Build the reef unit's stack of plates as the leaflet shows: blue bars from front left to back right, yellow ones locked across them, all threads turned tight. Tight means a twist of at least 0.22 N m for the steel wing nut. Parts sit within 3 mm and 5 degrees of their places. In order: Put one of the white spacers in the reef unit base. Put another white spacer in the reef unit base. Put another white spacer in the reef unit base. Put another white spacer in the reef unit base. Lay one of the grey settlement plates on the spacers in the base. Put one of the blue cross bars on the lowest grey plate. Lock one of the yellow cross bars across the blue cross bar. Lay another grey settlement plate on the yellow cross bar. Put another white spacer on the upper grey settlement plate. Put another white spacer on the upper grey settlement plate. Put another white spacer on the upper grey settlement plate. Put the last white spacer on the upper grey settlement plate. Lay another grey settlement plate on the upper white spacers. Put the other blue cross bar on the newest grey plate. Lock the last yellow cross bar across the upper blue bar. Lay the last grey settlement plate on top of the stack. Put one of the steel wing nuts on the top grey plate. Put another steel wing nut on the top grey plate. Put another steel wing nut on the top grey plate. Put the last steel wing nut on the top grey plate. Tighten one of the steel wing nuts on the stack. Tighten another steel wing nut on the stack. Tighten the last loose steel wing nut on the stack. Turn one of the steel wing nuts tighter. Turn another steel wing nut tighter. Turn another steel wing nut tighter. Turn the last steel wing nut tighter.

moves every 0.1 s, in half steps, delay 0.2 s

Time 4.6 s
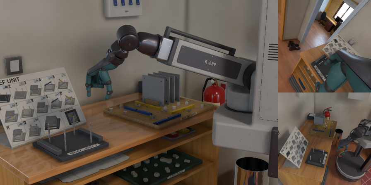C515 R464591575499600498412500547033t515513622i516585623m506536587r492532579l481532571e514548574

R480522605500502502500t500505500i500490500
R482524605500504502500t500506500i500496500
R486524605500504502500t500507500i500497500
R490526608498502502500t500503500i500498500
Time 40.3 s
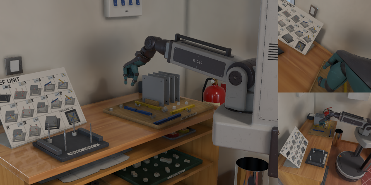C515 R491609701488599490427498568011t515526622i515569623m506536587r492532578l482532570e536565671

R579496574500518498500
R581496576500518498500
R581498574500518498500
R581500576502518498500
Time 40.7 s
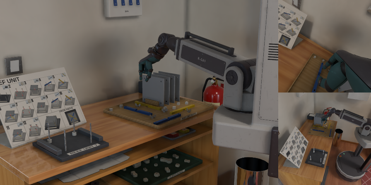C515 R509608718487599491437499578011t515526622i515569623m506536587r492532578l482532570e548563681

R581500576502518498500
R577502574500518498500
R579502574500518498500
R579504574500518498500
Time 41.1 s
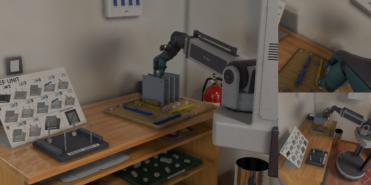C515 R528608734486599493448499585011t515526622i515569623m506536587r492532578l482532570e561563692

R579504574500518498500
R579506576500518498500
R579508574500518498500
R577512572500518498500
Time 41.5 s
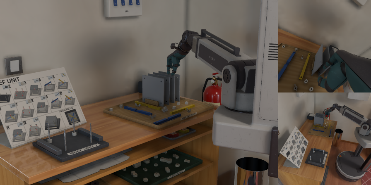C515 R546608750485599494460500592011t515526622i515569623m506536587r492532578l482532570e572563704

R571526565500516498500
R564542561502514498500
R549562548502512498500
R534576533500510498500
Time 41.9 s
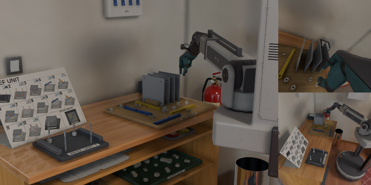C515 R563613765485599495472501596011t515526622i515569623m506536587r492532578l482532570e584565716

R519586519
R507588511
R502588504
R498584500
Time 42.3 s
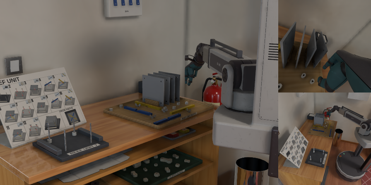C515 R570627771485599496477501597011t515526622i515569623m506536587r492532578l482532570e589578722

R496568500500502500500
R498548500
R498524500
hold
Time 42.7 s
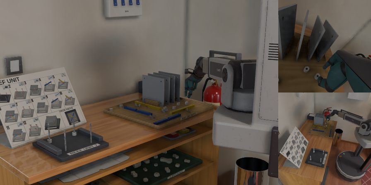C515 R570646772485599496477501597011t515526622i515569623m506536587r492532578l482532570e590593723

hold
hold
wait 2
R496500498
hold
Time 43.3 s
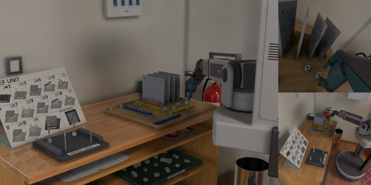C515 R570649772485599496478500597011t515526622i515569623m506536587r492532578l482532570e590595723

hold
hold
R496514502
R496528504
R496530502
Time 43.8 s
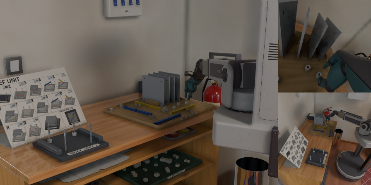C515 R570649771485599496478500597011t515526622i515569623m506536587r492532578l482532570e589595722

R498526500
R498516500
hold
hold
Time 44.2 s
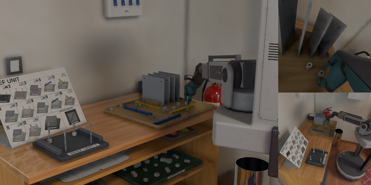C515 R570654772485599496478501597011t515526622i515569623m506536587r492532578l482532570e589600723

hold
Rt500503500i501495499
Rt500504500i501494499
Rt500504500
Rt500504500i500501500
Rt500504500
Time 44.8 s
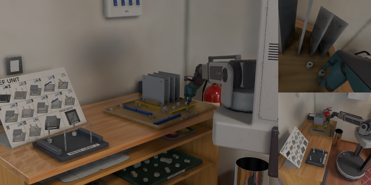C515 R570655772485599496478500597007t515528622i516564622m506536587r492532578l482532570e589601723

hold
Rt500504501i499506501
Rt500504500
Rt499504500
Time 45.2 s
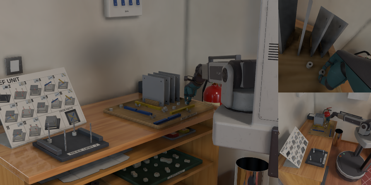C515 R570655772485599496478500597003t515533622i516565622m506536587r492532578l482532570e589601723

Rt500505500
Rt500504500
Rt500504500
Rt500504500
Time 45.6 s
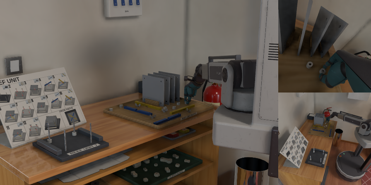C515 R570655772485599496478500597001t515537622i515571623m506536587r492532578l482532570e589601723

Rt500504500
Rt500503499i500498500
Rt500505497i501491499m500499498l501500500
Rt501510495i502486498m500498496r500499496l501499497
